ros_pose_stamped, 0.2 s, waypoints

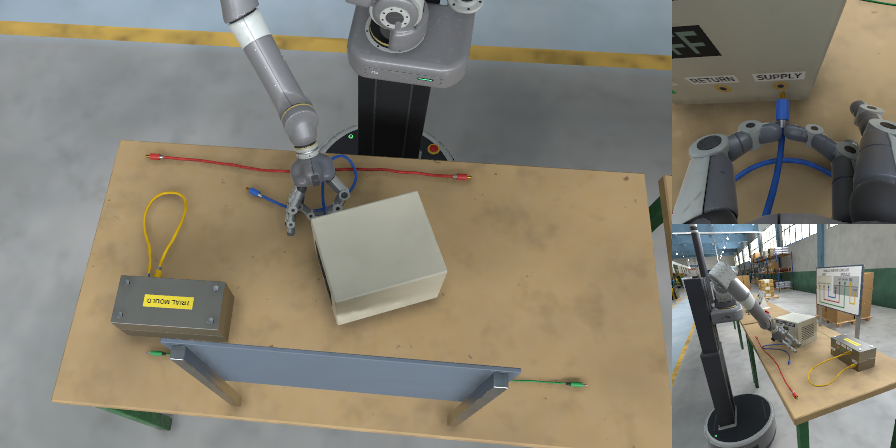R 455 -110 907, 57 32 -75, 40 -91 -9, 2, tips 0 -15 159, 30 95 176, 0 10 161, -30 100 175. Base. Camera 1115 97 2408, -39 -11 -91, -19 98 -3
pose: {position: {x: 0.4547, y: -0.1099, z: 0.9072}, orientation: {x: -0.920, y: -0.175, z: -0.333, w: 0.112}}
gripper: {position: 0.0022}
thumb: {thumb_x: 0.0000, thumb_y: -0.0155, thumb_z: 0.1589}
index: {index_x: 0.0303, index_y: 0.0949, index_z: 0.1761}
middle: {middle_x: 0.0000, middle_y: 0.0100, middle_z: 0.1614}
ring: {ring_x: -0.0303, ring_y: 0.0999, ring_z: 0.1746}
base: {forward: 0.0000, left: 0.0000, turn_left: 0.000}

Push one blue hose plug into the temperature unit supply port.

gripper: {position: 0.0000}
thumb: {thumb_x: 0.0000, thumb_y: 0.0004, thumb_z: 0.1485}
index: {index_x: 0.0303, index_y: 0.0947, index_z: 0.1762}
middle: {middle_x: 0.0000, middle_y: -0.0147, middle_z: 0.1441}
ring: {ring_x: -0.0303, ring_y: 0.0996, ring_z: 0.1748}
base: {forward: -0.0001, left: 0.0000, turn_left: -0.001}
